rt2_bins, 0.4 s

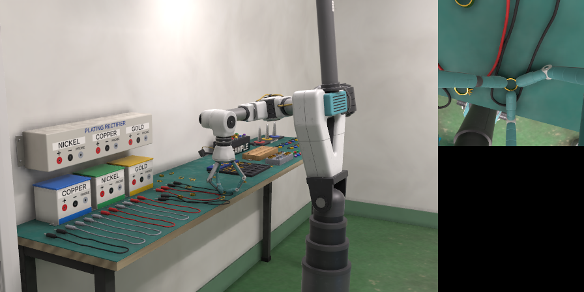R 413 0 -20, 0 0 -100, -11 -99 0, 15, tips 0 -13 167, 13 8 167, -12 7 167. Base. Camera -594 1526 542, 55 -81 -19, -83 -56 0

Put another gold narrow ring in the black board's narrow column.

0 133 115 146 128 128 128 255 128 128 128 128 128 128 128 128 128 128 128 128
